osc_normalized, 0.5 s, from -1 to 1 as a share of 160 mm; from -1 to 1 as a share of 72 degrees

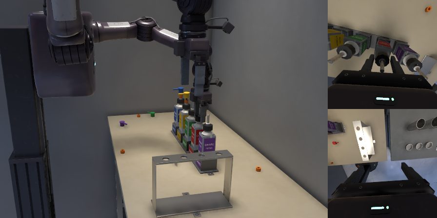R 376 -401 449, 0 0 -100, 0 -100 0, 110. L 570 78 190, -1 0 -100, 14 -99 0, 48. Base. Camera 131 -1174 634, 21 93 -29, 98 -22 1

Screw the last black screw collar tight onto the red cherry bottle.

[0.000, 0.000, 0.000, 0.000, 0.000, 0.000, -1.00, -0.002, 0.001, 0.002, 0.002, 0.000, 0.817, 0.13, 0.000, 0.000, 0.000]
